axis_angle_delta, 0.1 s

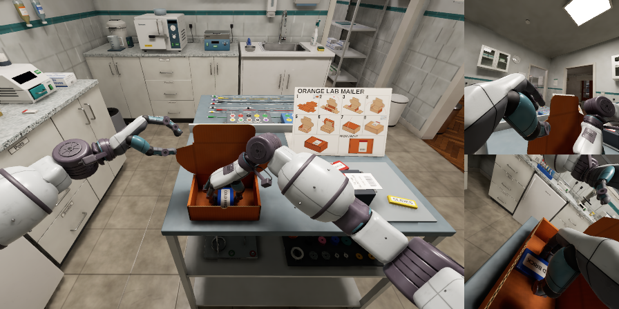R 692 25 874, 10 0 -99, -1 100 0, 56, tips 21 18 153, 30 95 154, 6 96 155. L 741 182 1086, 18 -86 -47, -75 19 -63, 40, tips 21 -28 153, 30 -88 154, 6 -88 155. Base. Head 0 38. Camera 201 0 1457, 79 0 -62, 0 -100 0

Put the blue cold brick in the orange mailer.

right position: 0.0 -0.1 -0.2; rotation: -0.97 0.25 -0.01 0.3; gripper: 6.4; thumb: 0.0 -0.5 0.0; index: 0.0 0.6 0.0; middle: 0.0 0.5 0.0
left position: 0.0 0.0 0.0; gripper: 4.0; thumb: 0.0 0.0 0.0; index: 0.0 0.1 0.0
base: 0.0 0.0 0.0
